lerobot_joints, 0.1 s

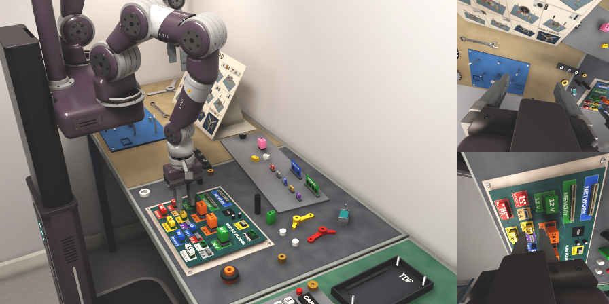R joints 60 45 40 121 1 -26 -148, 151 -352 67, -1 0 -100, 100 -6 -1, 27. L joints -7 9 29 108 0 34 7, 387 145 289, 0 0 -100, 0 -100 0, 94. Torso joints 917. Base. Camera -301 -1407 846, 43 76 -48, 86 -51 -3
{"right_j1.pos": 60.4, "right_j2.pos": 45.3, "right_j3.pos": 39.6, "right_j4.pos": 121.4, "right_j5.pos": 0.9, "right_j6.pos": -26.5, "right_j7.pos": -147.9, "right_grip.pos": 28, "left_j1.pos": -7.3, "left_j2.pos": 9.0, "left_j3.pos": 29.0, "left_j4.pos": 108.2, "left_j5.pos": -0.1, "left_j6.pos": 33.8, "left_j7.pos": 7.3, "left_grip.pos": 100, "t1.pos": 916.7, "forward.pos": 0.0, "left.pos": 0.0, "turn_left.pos": 0.0}

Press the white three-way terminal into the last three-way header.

{"right_j1.pos": 48.2, "right_j2.pos": 41.6, "right_j3.pos": 37.5, "right_j4.pos": 123.4, "right_j5.pos": 1.1, "right_j6.pos": -22.5, "right_j7.pos": -139.1, "right_grip.pos": 28, "left_j1.pos": -7.2, "left_j2.pos": 9.1, "left_j3.pos": 29.0, "left_j4.pos": 108.1, "left_j5.pos": 0.0, "left_j6.pos": 33.8, "left_j7.pos": 7.2, "left_grip.pos": 100, "t1.pos": 916.6, "forward.pos": 0.1, "left.pos": 0.0, "turn_left.pos": 0.0}
